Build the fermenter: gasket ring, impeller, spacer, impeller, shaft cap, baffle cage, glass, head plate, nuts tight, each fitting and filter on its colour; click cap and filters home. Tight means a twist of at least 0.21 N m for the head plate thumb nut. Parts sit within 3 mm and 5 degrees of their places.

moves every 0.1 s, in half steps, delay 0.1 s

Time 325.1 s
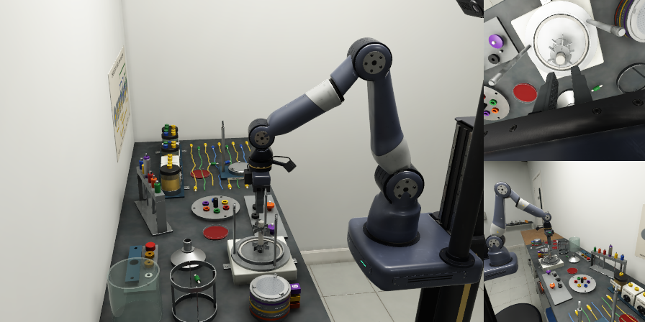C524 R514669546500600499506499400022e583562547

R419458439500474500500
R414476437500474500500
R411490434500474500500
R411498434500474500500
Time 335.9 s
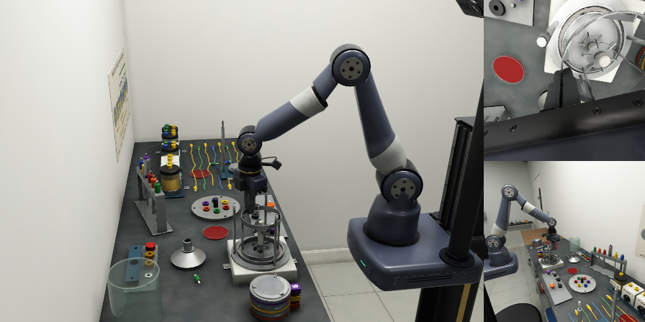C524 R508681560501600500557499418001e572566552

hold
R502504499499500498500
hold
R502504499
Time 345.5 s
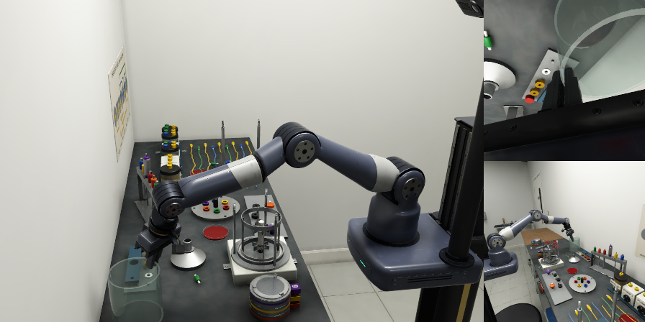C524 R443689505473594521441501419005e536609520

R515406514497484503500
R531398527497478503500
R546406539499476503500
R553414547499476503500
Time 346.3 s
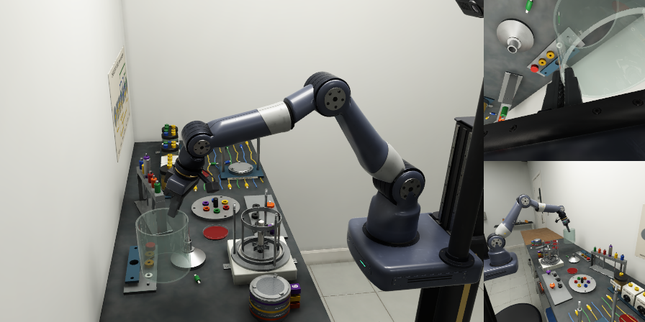C524 R458656518469594511469501405005e556578532

R564432556498474501500
R567432559498474501500
R569436558498476501500
R570440560498476501500
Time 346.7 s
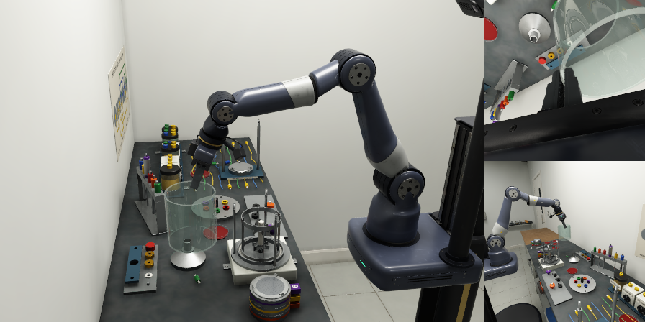C524 R474640531467594504490501400005e577564543

R570442560498474501500
R572444561496474501500
R576448565498474501500
R576454566498476501500
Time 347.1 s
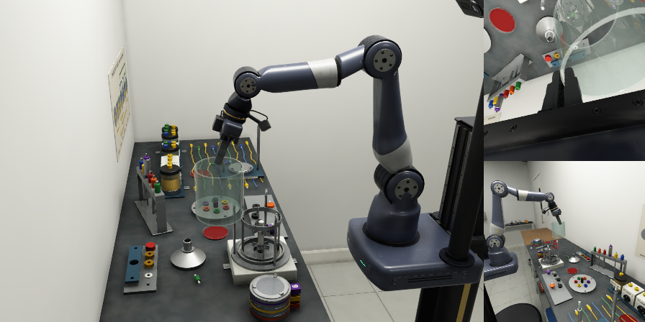C524 R487630543467594497508500400005e590559547

R576464566498476501500
R576482566498476501500
R572502561499476498500
R549520542499482498500
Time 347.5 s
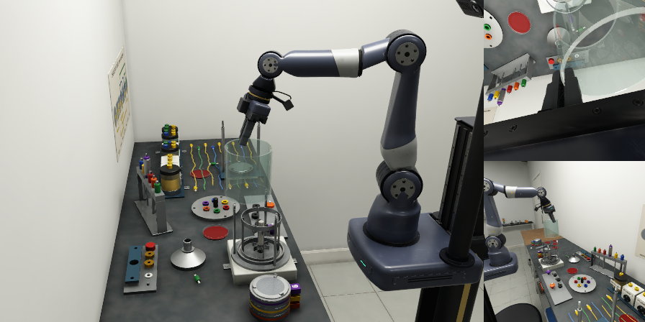C524 R503623557467594491527500404005e606557549

R522528520497488499500
R506520504
hold
R502496499497500499500
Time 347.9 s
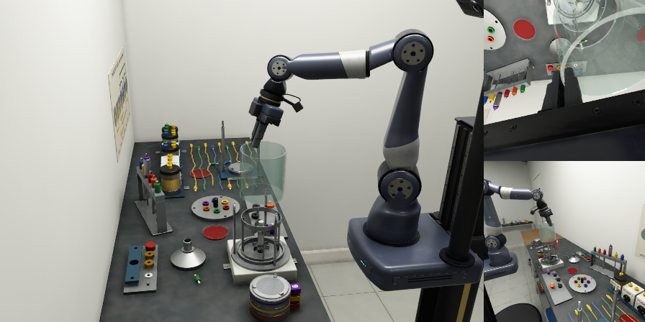C524 R510628562469594488537500407005e610556549

hold
R501498502496500499500
R500506500495500498500
R499514498495500498500
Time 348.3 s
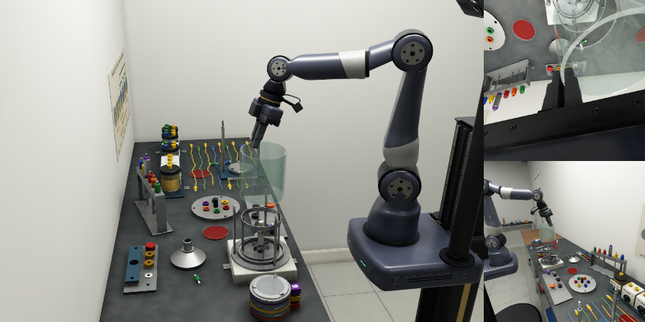C524 R510629562469594487537499407005e609556549

R499522496493500498500
R499528498493500498500
R502542499
R503552501
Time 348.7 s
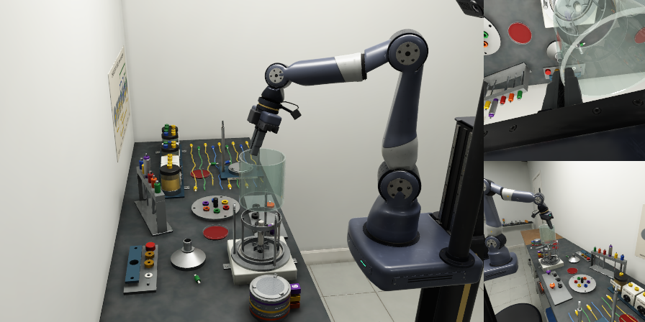C524 R509635562470594484537496407005e607556550

R503544501
R503530501
R502514499
hold
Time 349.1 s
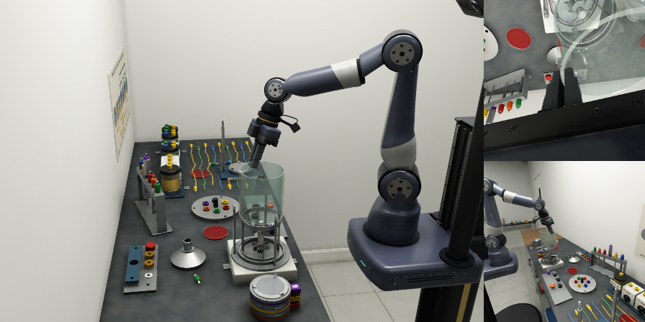C524 R510645562470594484537496407005e603557551

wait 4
R502496499
hold
hold
R501504497
R499510498
R500512500
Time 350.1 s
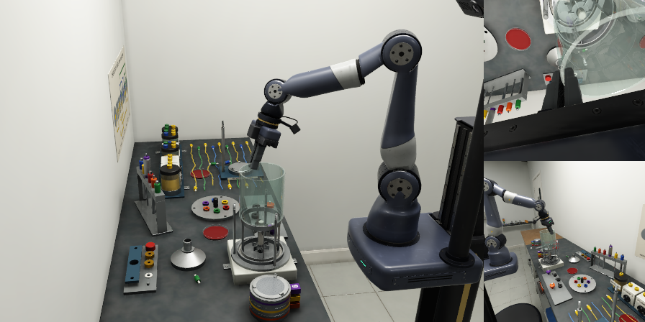C524 R510645562470594484537496407005e603557551

R503510501
R502506499
hold
hold
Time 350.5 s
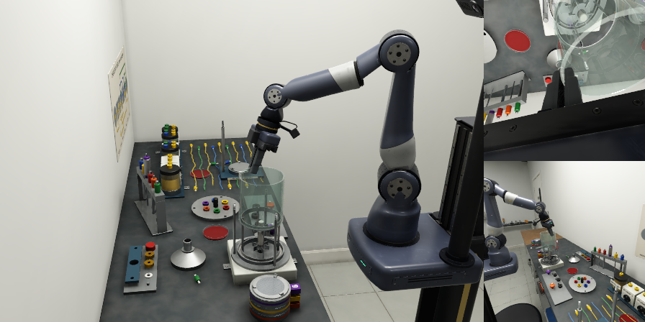C524 R509648562470594485537496407005e602557551

hold
R504504501
R505518502
R505542502
R503562501496500499500
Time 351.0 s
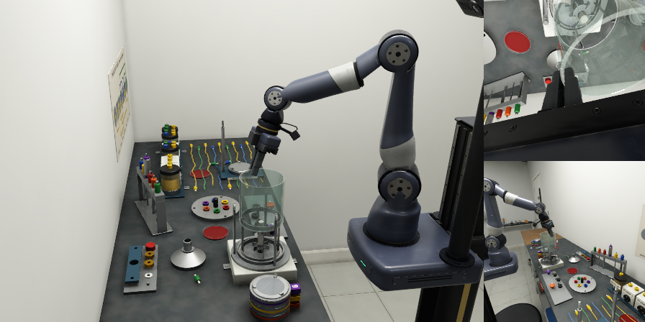C524 R510651562470594484537496407005e601557551

R502576499
R503574501
R504558501
R504538501
